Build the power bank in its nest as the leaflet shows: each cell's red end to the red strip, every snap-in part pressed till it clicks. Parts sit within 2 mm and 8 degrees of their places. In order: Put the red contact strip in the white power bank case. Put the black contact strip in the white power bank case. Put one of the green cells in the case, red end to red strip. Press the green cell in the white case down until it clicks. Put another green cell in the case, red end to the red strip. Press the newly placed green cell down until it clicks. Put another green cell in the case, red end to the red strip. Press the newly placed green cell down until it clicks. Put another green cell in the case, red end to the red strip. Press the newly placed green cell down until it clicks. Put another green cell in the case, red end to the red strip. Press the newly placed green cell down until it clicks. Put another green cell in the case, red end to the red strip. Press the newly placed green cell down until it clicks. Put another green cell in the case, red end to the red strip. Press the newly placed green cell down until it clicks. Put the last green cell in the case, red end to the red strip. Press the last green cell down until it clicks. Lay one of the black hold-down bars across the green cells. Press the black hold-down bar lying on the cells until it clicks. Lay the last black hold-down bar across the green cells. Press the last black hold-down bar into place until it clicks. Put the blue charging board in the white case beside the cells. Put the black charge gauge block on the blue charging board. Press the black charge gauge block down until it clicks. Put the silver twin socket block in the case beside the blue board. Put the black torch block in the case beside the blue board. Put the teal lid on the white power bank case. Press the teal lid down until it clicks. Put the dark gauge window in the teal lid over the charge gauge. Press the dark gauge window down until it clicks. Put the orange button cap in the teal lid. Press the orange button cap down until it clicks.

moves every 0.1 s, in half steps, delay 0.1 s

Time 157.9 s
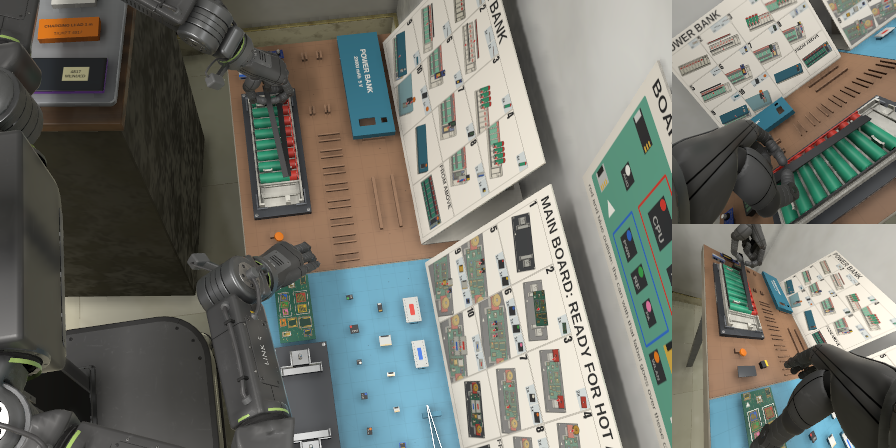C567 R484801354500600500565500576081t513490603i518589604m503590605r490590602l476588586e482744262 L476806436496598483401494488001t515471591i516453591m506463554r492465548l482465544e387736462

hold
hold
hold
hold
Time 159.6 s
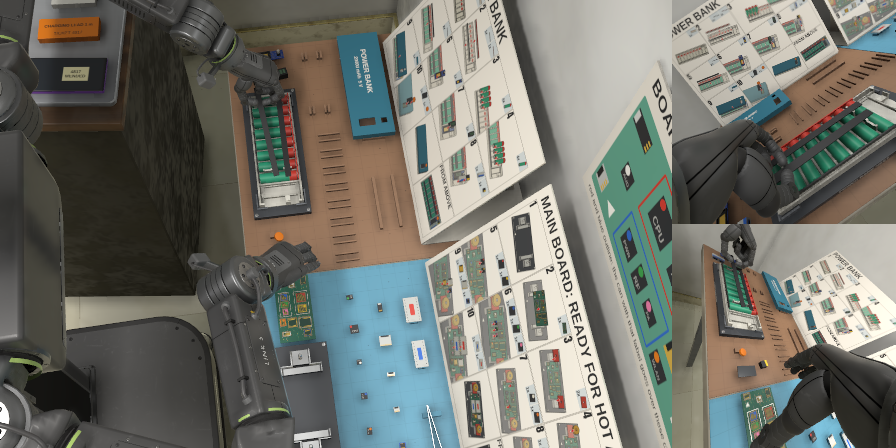C567 R484801354500600500565500576081t513490603i518589604m503590605r490590602l476588586e482744262 L473809437496598480401493488001t515471590i516453591m506463554r492465548l482465544e384736462

L498494496502500499500
L498490496504500500500
L499488494509500500500
L498486492512500501500
L499484489512500503500
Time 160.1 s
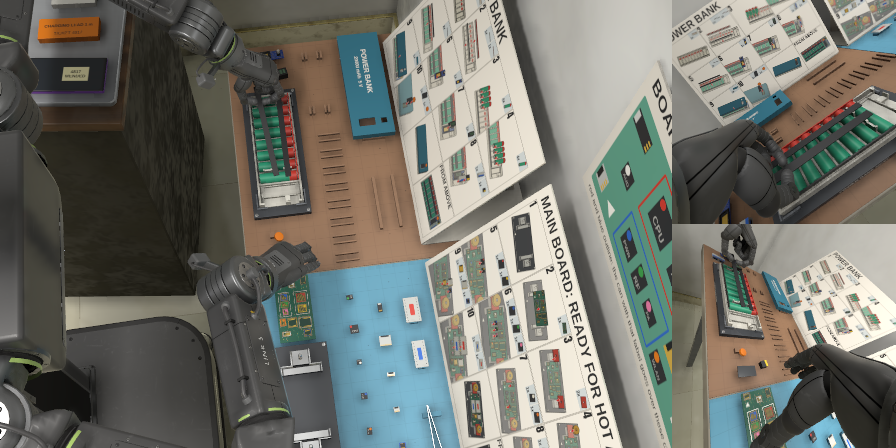C567 R484801354500600500565500576081t513490603i518589604m503590605r490590602l476588586e482744262 L473808437496598482401494487001t515471590i516453591m506463554r492465548l482465544e384736462

L498484492512500501500
L499486494510500502500
L499490494507500501500
L498494496504502500500
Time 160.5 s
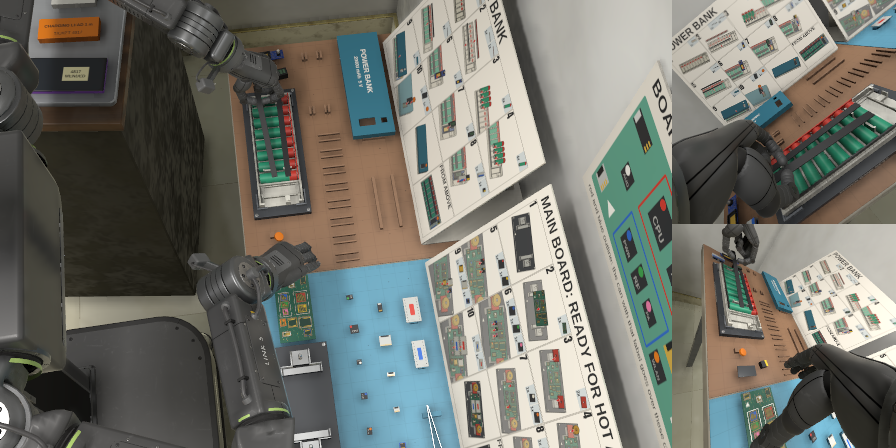C567 R484801354500600500565500576081t513490603i518589604m503590605r490590602l476588586e482744262 L473806436495599488401494487001t515471590i516453591m506463554r492465548l482465544e385736462

L498496496502506499500
L498498496500510500500
L498498496500512500500
L499498498500514500500
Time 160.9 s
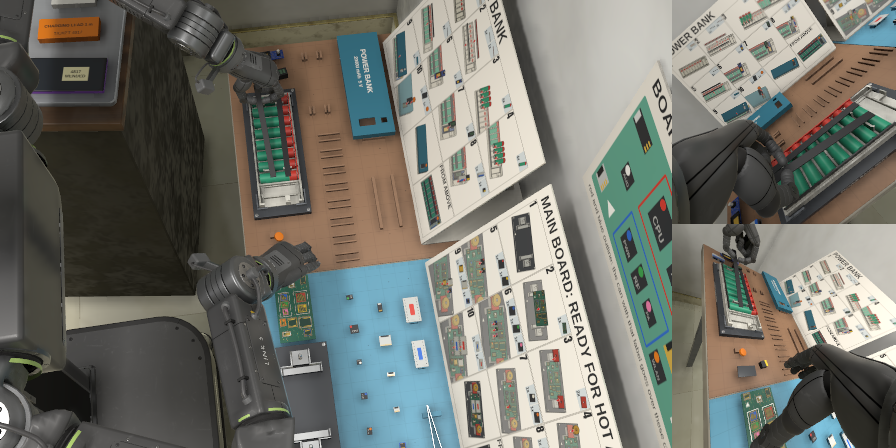C567 R484801354500600500565500576081t513490603i518589604m503590605r490590602l476588586e482744262 L473806436495599490401494489001t515471590i516453591m506463554r492465548l482465544e385736462

L499498498500512500500
hold
hold
hold
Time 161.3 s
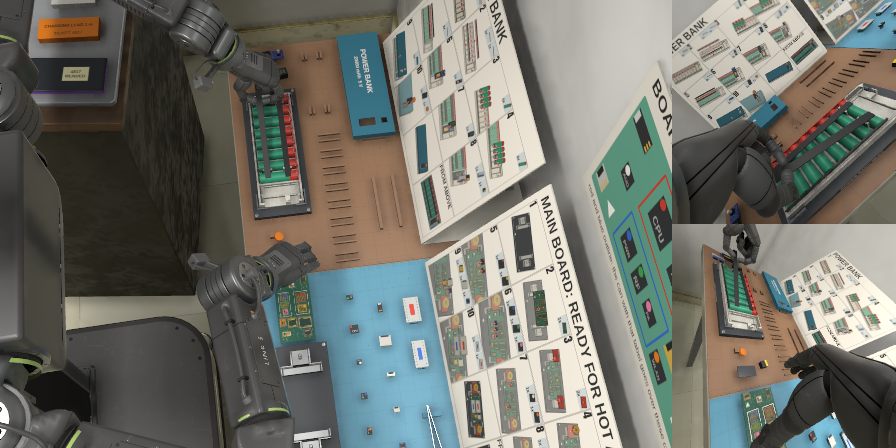C567 R484801354500600500565500576081t513490603i518589604m503590605r490590602l476588586e482744262 L473806436494599490400493496001t515471590i516453591m506463554r492465548l482465544e385736462

hold
hold
L496498497500498500500
L496500497502496499500
L497504499
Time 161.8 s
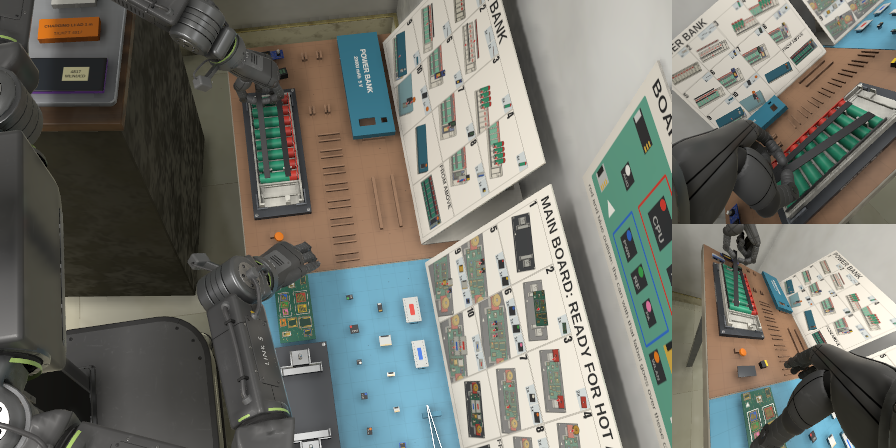C567 R484801354500600500565500576081t513490603i518589604m503590605r490590602l476588586e482744262 L473806436494599490400493496001t515471590i516453591m506463554r492465548l482465544e385736462

L497512499504498500500
L500518500
L500520500505498502500
L498520501
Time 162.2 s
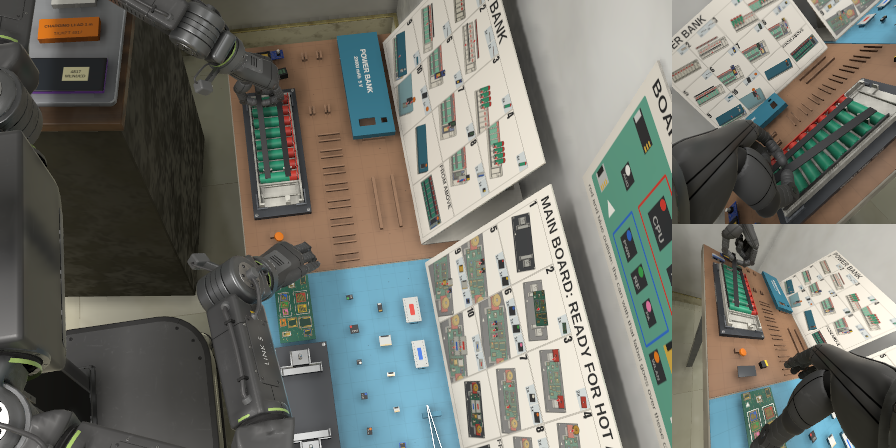C567 R484801354500600500565500576081t513490603i518589604m503590605r490590602l476588586e482744262 L473808436494599492400493494001t515471590i516453591m506463554r492465548l482465544e385736462

L497520499504498500500
L497520499504498500500
L497520499506498499500
L497514499504498500500
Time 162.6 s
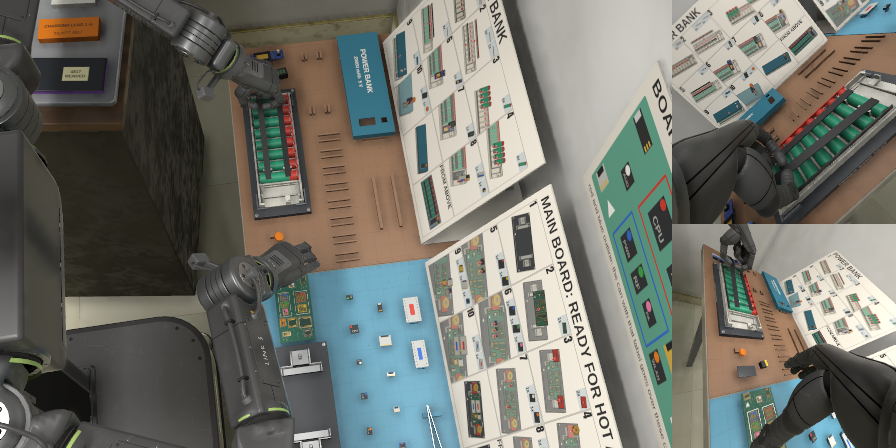C567 R484801354500600500565500576081t513490603i518589604m503590605r490590602l476588586e482744262 L473811437494600494400493493001t515471590i516453591m506463554r492465548l482465544e387736463

hold
L499502498
hold
hold
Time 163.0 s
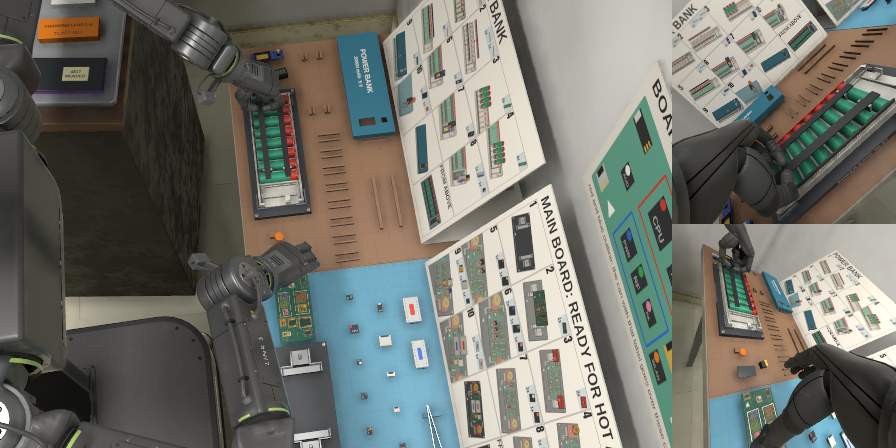C567 R484801354500600500565500576081t513490603i518589604m503590605r490590602l476588586e482744262 L472813437494600495401493492001t515471590i516453591m506463554r492465548l482465544e388736463

hold
L499500498t499495497i500503499
L499502498
L499504498
L499504498
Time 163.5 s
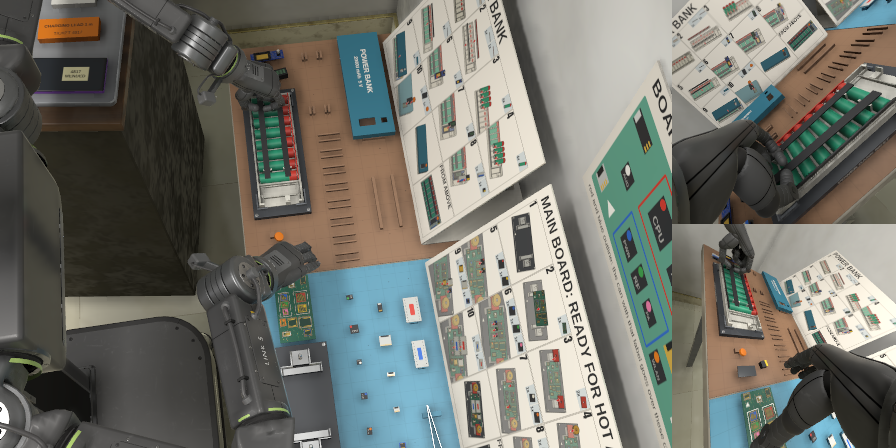C567 R484801354500600500565500576081t513490603i518589604m503590605r490590602l476588586e482744262 L473814437494600495401493492001t513471590i515452592m506463554r492465548l482465544e389736463

L499504498
L499504498
hold
hold
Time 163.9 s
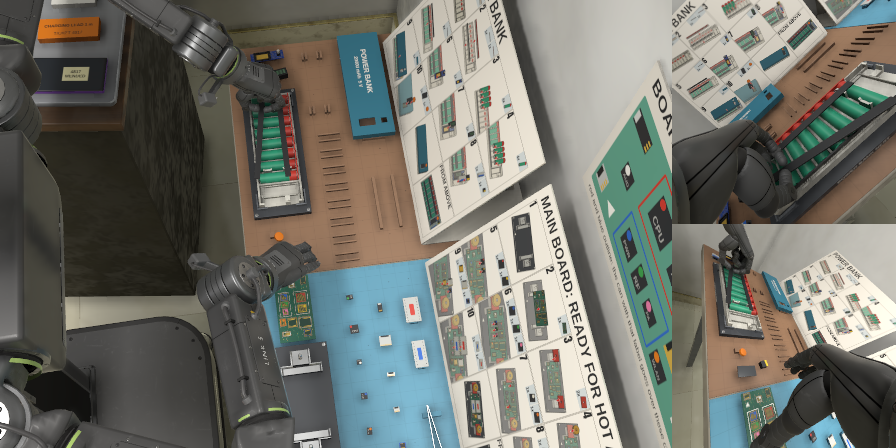C567 R484801354500600500565500576081t513490603i518589604m503590605r490590602l476588586e482744262 L473814437494600495401493492000t513470590i515452592m506463554r492465548l482465544e389737463

hold
L496494497504500500500t501496499i501505498
L498488496509498500500
L497480495515498499500
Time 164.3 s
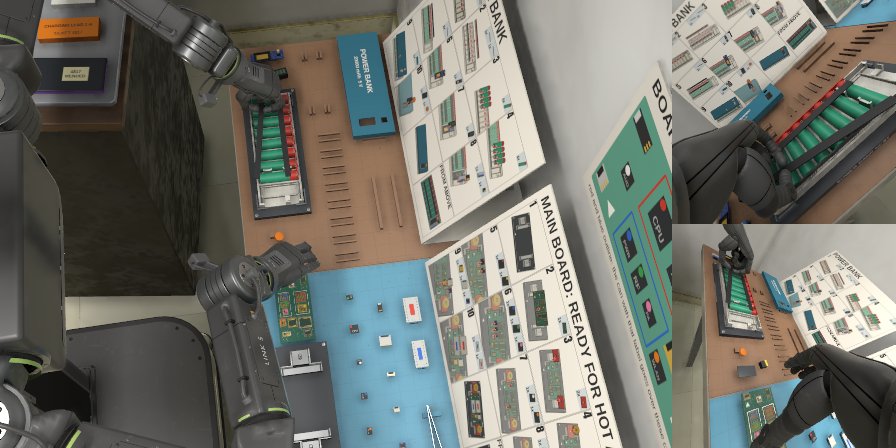C567 R484801354500600500565500576081t513490603i518589604m503590605r490590602l476588586e482744262 L473814437494600497401493492001t513471590i515453592m506463554r492465548l482465544e389737463

L498474492522500500500
L499468489527500500500
L499466489529500500500
L499468489526500499500
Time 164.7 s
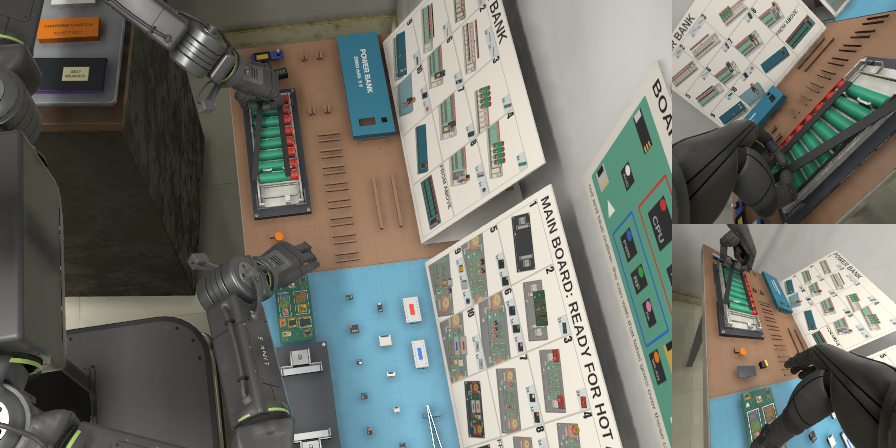C567 R484801354500600500565500576081t513490603i518589604m503590605r490590602l476588586e482744262 L473810437493599508401494491001t513471591i516453592m506463554r492465548l482465544e390736463

L499474489522500500500
L498482492515496499500
L499490494509492500500
L498494496504488500500
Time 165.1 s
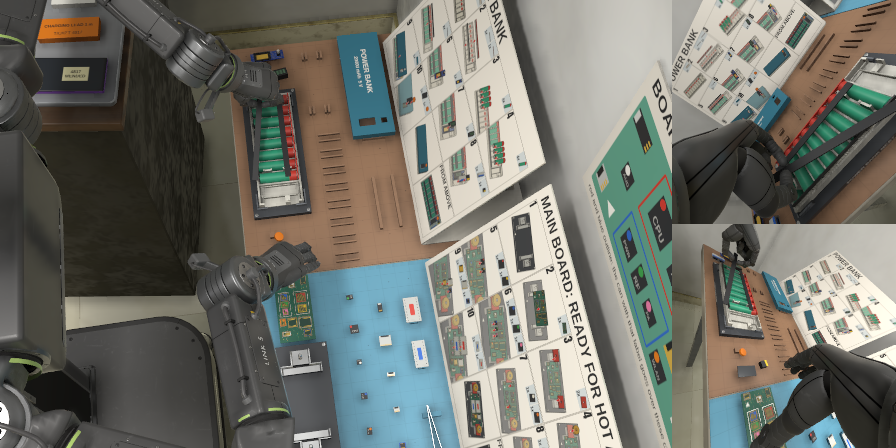C567 R484801354500600500565500576081t513490603i518589604m503590605r490590602l476588586e482744262 L473807436494598519401496490001t513471591i516453592m506463554r492465548l482465544e392736463

L499496498501484502500
L499498498500484500500
L499498498500484500500
L499498498500486500500t503495498
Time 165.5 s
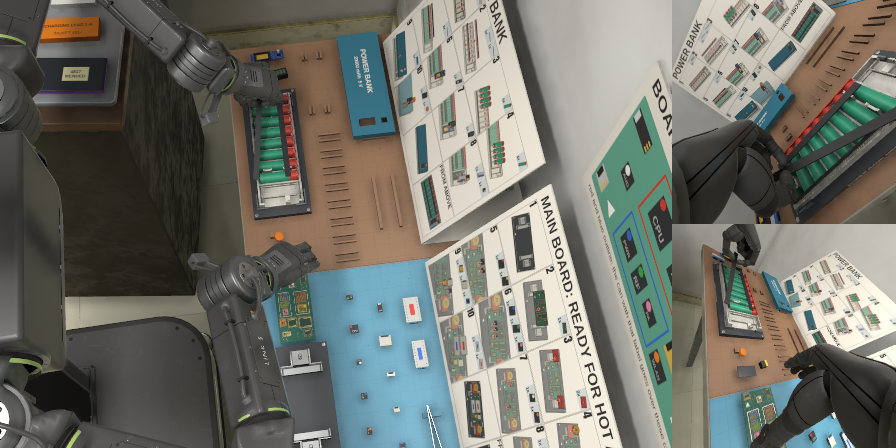C567 R484801354500600500565500576081t513490603i518589604m503590605r490590602l476588586e482744262 L473806436492598519402495482001t512471591i516453592m506463554r492465548l482465544e393736463

L499498498500488500500
hold
Lt501496499i500503499
hold
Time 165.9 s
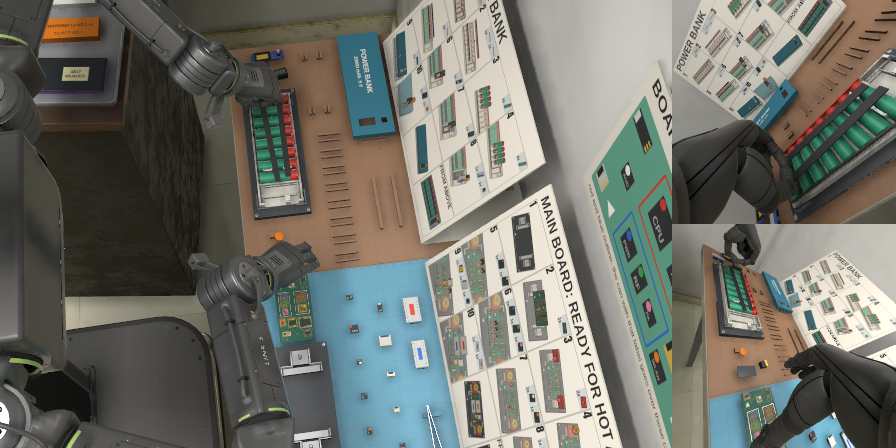C567 R484801354500600500565500576081t513490603i518589604m503590605r490590602l476588586e482744262 L473806436491598519403495476000t515467589i516456590m506463554r492465548l482465544e395736463

Lt499498501i500501501m499501509r500501507l501502506
Lt500497501i500501501
Lr500501506
Lt501498499i501503499m500499502
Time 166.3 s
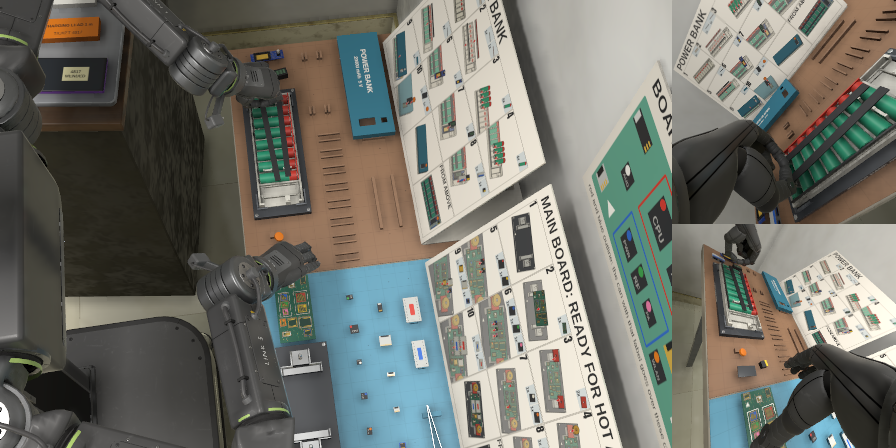C567 R484801354500600500565500576081t513490603i518589604m503590605r490590602l476588586e482744262 L473806436490598519403495475000t514466591i516456592m505464561r492466554l482467549e395736463

Li501504498m500499498r500500499l500500499
Lt500498498m500500497r500500497l500500498
L499498494i500503498m500500498r500500498
L503502483492500497500t500501499i499499499
L509506467484502494500t500506500i499493500m500500502r500500502l500500501
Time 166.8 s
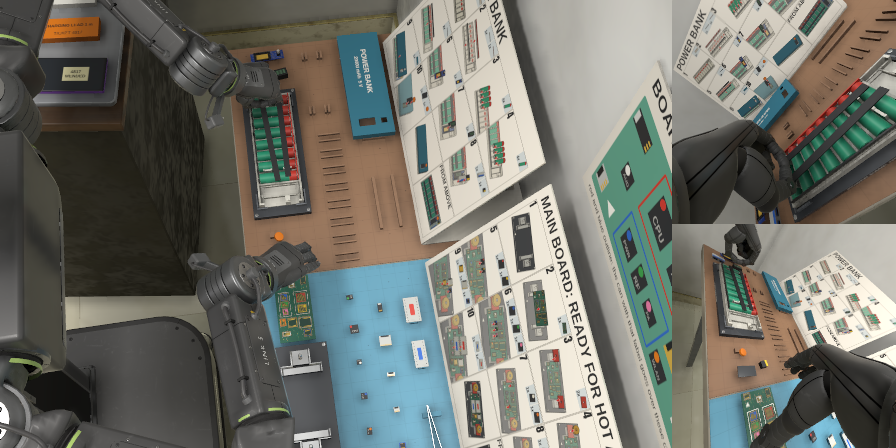C567 R484801354500600500565500576081t513490603i518589604m503590605r490590602l476588586e482744262 L473806435491598518403495475000t514466590i516457592m505464560r492466553l482467548e395736463

L516512446476504492500t500509501i499490500
L518516436472504491500t500508501
L517514443474504492500i499495500m500500501r500500501l500500502
L512512456480502494500
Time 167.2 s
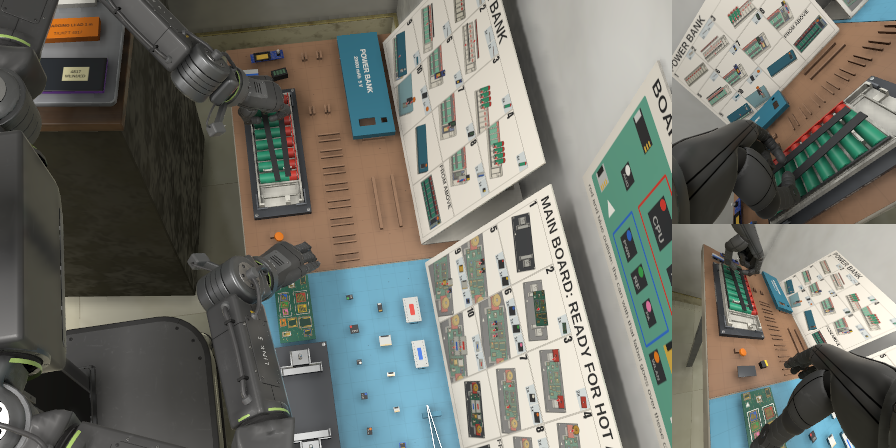C567 R484801354500600500565500576081t513490603i518589604m503590605r490590602l476588586e482744262 L475809427495600506403496478006t514474591i515448591m505464562r492466555l482467549e398737462

L506514475
L503516488
L499514494
hold
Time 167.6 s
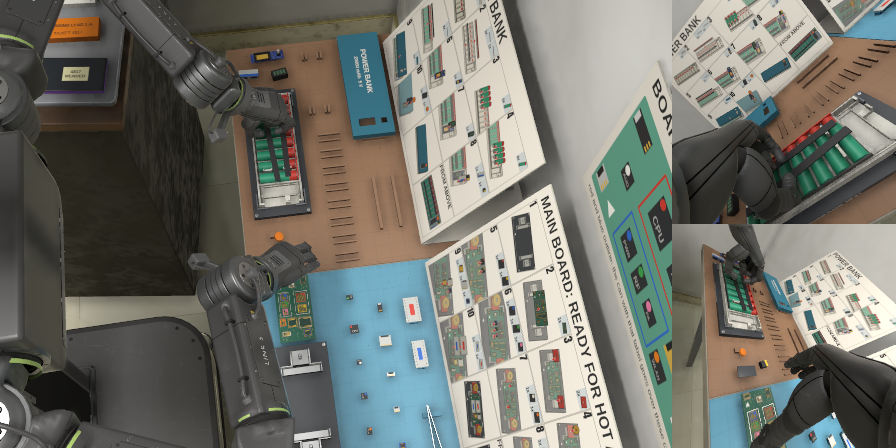C567 R484801354500600500565500576081t513490603i518589604m503590605r490590602l476588586e482744262 L477811423496600499402496478008t514475591i515446591m505464562r492466555l482467550e400738462

hold
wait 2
L497504499502502499500
L498512501504502500500
L498516501
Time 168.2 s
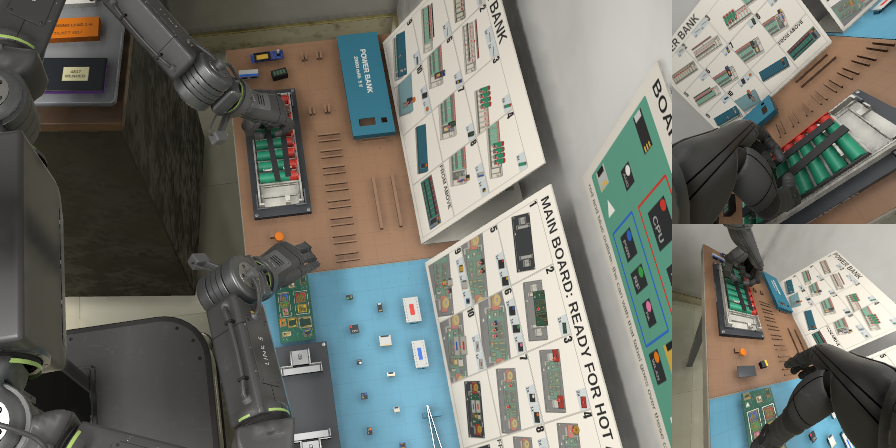C567 R484801354500600500565500576081t513490603i518589604m503590605r490590602l476588586e482744262 L477812423496600499402496479008t514475591i515446591m505464562r492466555l482467550e400738462

L499518498
L499512498
hold
hold
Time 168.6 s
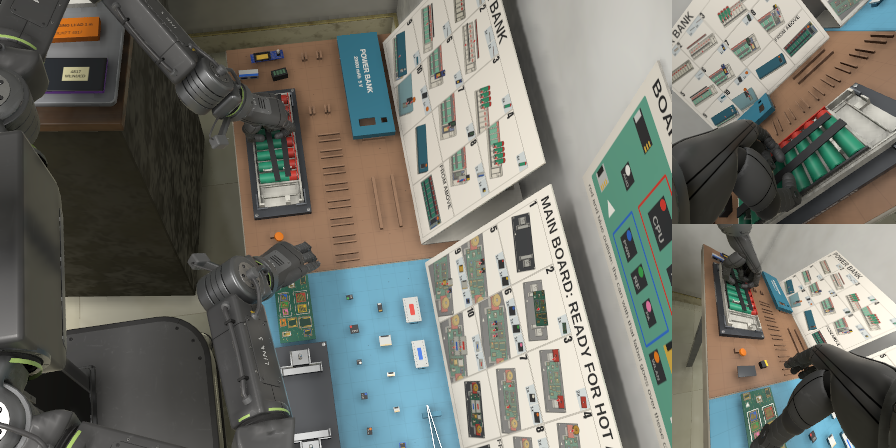C567 R484801354500600500565500576081t513490603i518589604m503590605r490590602l476588586e482744262 L477815423496600501402497479008t514475591i515447591m505464562r492466555l482467550e402739462

hold
Lt500497500i500502501
Lt500494500i500504501
hold
Li501505500
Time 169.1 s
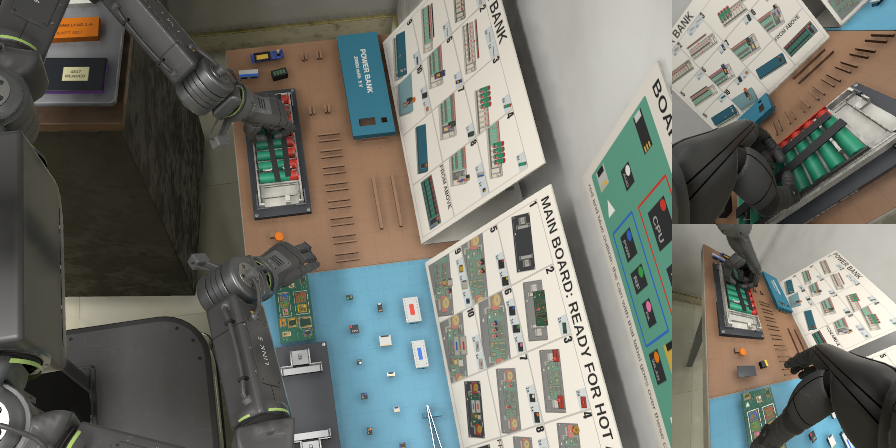C567 R484801354500600500565500576081t513490603i518589604m503590605r490590602l476588586e482744262 L477815423496600501402497479003t514472591i515449592m505464562r492466555l482467550e402739462

Li501505500
Lt500501500i500503500
Lt500500498i500502498l500500499
Lt501497497i501503497m500500498r500500498l500500498
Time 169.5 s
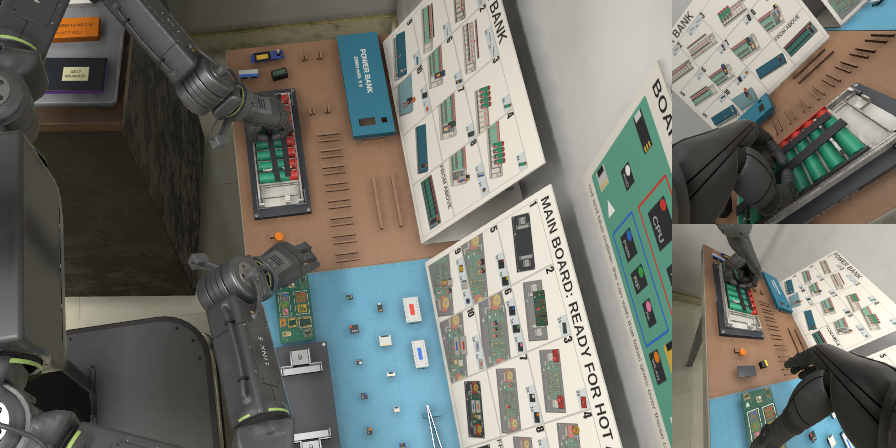C567 R484801354500600500565500576081t513490603i518589604m503590605r490590602l476588586e482744262 L477815423496600501402497479000t514471591i515452592m505464562r492466555l482467550e402739462

Lm500500497l501500498
Lt501496498i501504499r500500497l501500498
Li500504499m500500497l501500498
Lm500500497r500500498l500500498
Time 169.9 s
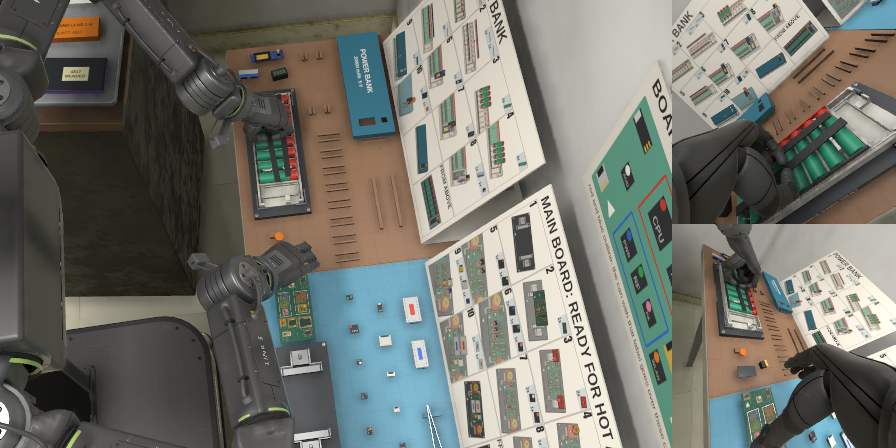C567 R484801354500600500565500576081t513490603i518589604m503590605r490590602l476588586e482744262 L477815423496600501402497479000t515471590i516452591m505464559r492466553l483467548e402739462

Lr500500498l500500498
Lm500500497r500500498l500500498
hold
hold
L497496499m500499499r499499499l500499499
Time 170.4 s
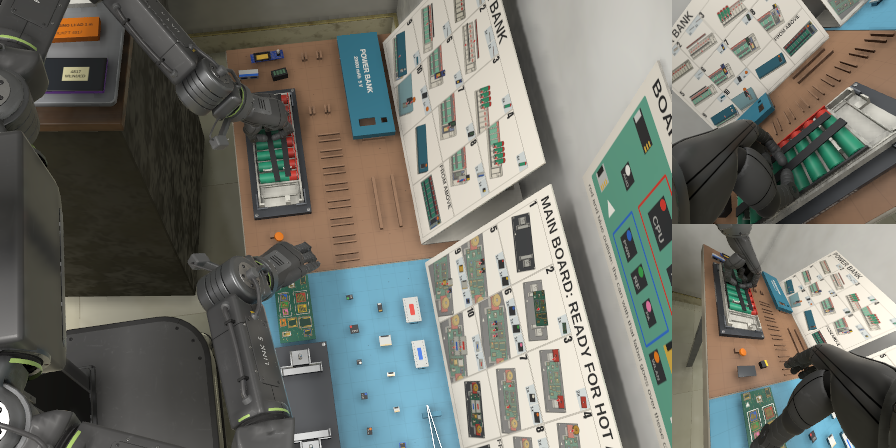C567 R484801354500600500565500576081t513490603i518589604m503590605r490590602l476588586e482744262 L477815423496600501402497479000t515471590i515452591m505464555r492466550l482467545e402739462

L497494499
L499490498
L497488499
L494490501500504500500r500499499l500499499
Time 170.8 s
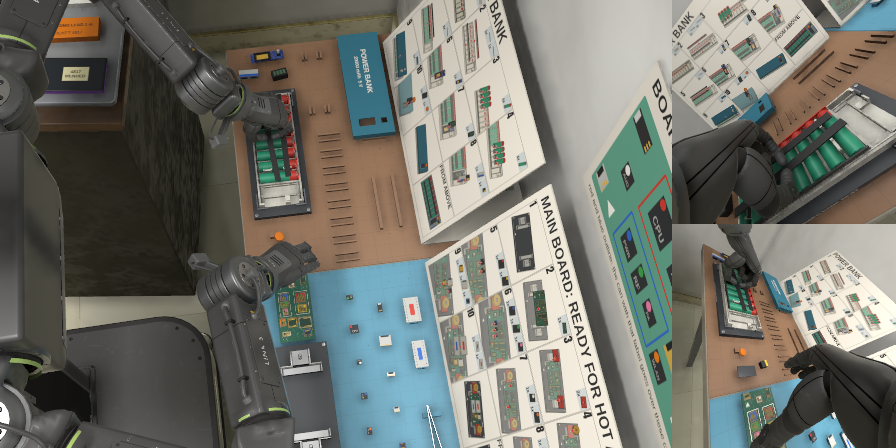C567 R484801354500600500565500576081t513490603i518589604m503590605r490590602l476588586e482744262 L477814423496600501402497479001t515471590i515452592m505463554r491466549l482466544e402739462

L490494503499508498500
L487496504497512499500
L485498505497514499500
hold
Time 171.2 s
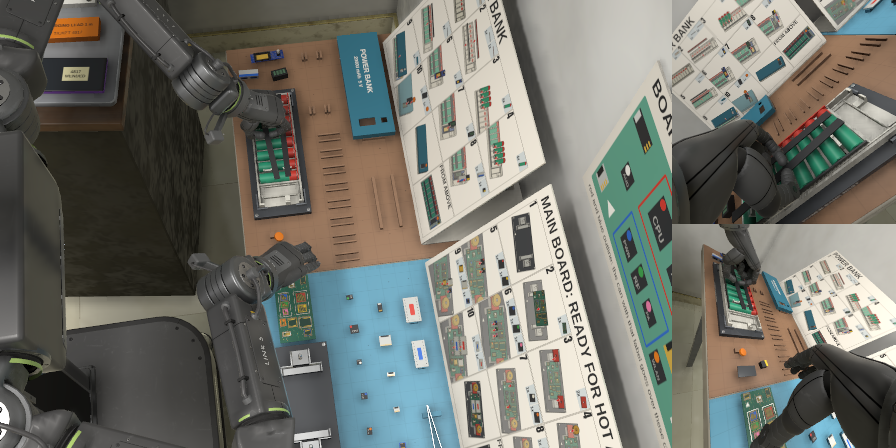C567 R484801354500600500565500576081t513490603i518589604m503590605r490590602l476588586e482744262 L476814424497600500401497484001t515471590i515452592m505463554r491465548l482465544e399738462

hold
hold
hold
hold
L497498499495500498500
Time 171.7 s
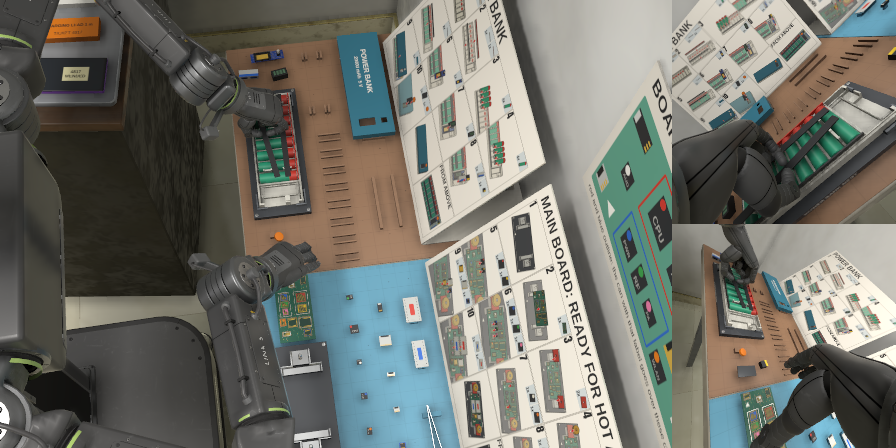C567 R484801354500600500565500576081t513490603i518589604m503590605r490590602l476588586e482744262 L475814425497600500401497487001t516471590i515452592m505463554r491465548l482465544e397738462

L499496498492500497500t499496499
L499496498488500497500
L499494498487500495500
L497496499489500496500i501505497
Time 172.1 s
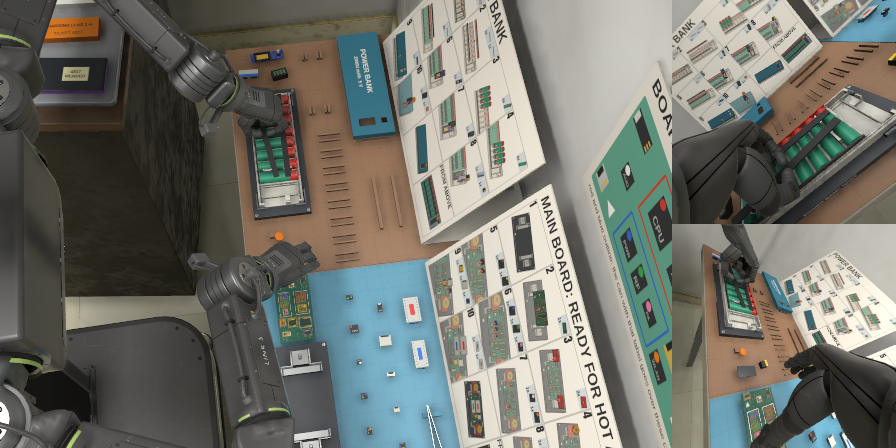C567 R484801354500600500565500576081t513490603i518589604m503590605r490590602l476588586e482744262 L475813425498600494401497487001t515471591i515452592m505463554r491465548l482465544e395738463

hold
hold
L499498498
hold
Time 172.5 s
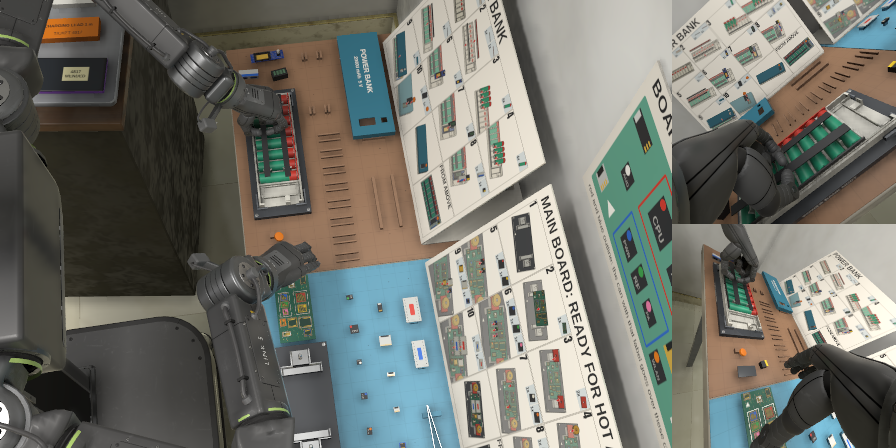C567 R484801354500600500565500576081t513490603i518589604m503590605r490590602l476588586e482744262 L475813425499600492401498487001t515471591i515453591m505463554r491465548l482465544e394738463

hold
L499500498498500501500
L498504496496498502500
L498506496495498504500
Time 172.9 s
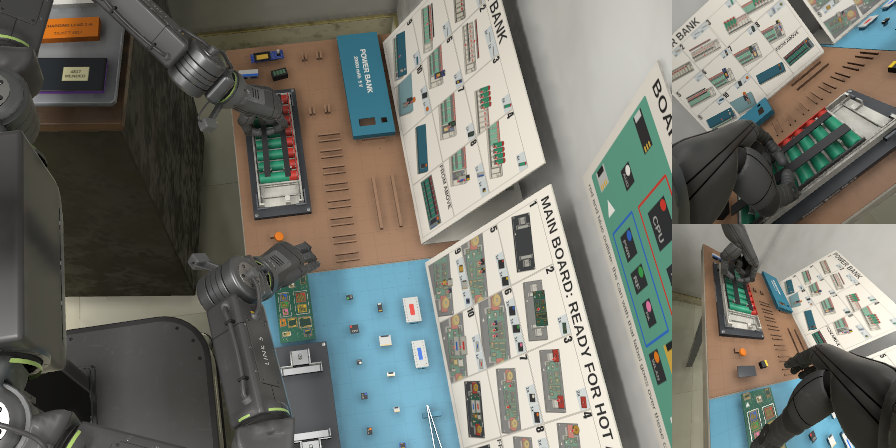C567 R484801354500600500565500576081t513490603i518589604m503590605r490590602l476588586e482744262 L475813425499600491401498487001t515471591i515453591m505463554r491465548l482465544e394738463

L498508496494496505500
hold
hold
hold
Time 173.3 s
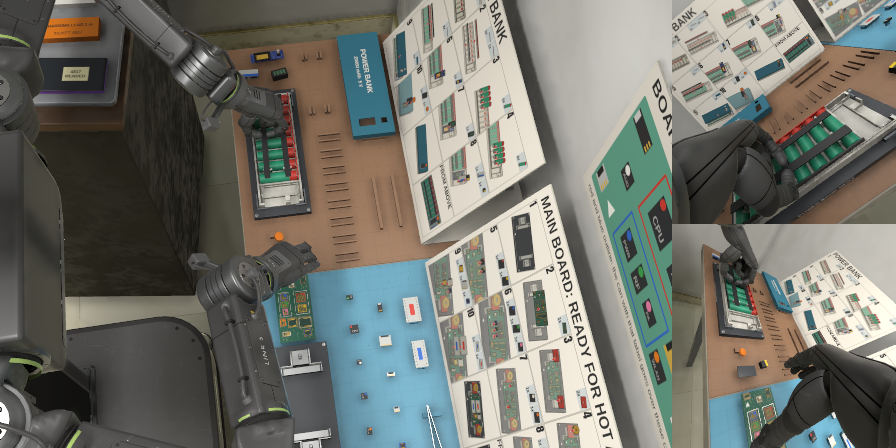C567 R484801354500600500565500576081t513490603i518589604m503590605r490590602l476588586e482744262 L475814424497599488401495485001t515471591i515453591m505463554r491465548l482465544e395738463

L499498498
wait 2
L499498498500498500500
L497498499500496500500
hold
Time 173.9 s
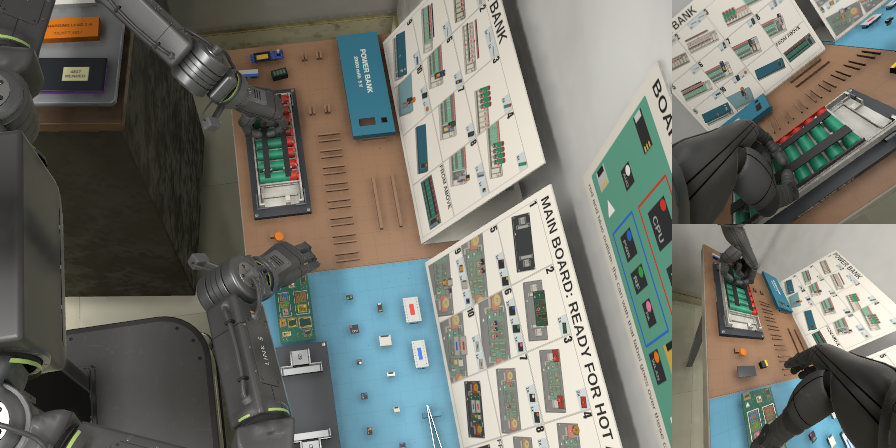C567 R484801354500600500565500576081t513490603i518589604m503590605r490590602l476588586e482744262 L475814424497599488401495485001t515471591i515453591m505463554r491465548l482465544e395738463

Lt500495497
hold
L499500498
hold
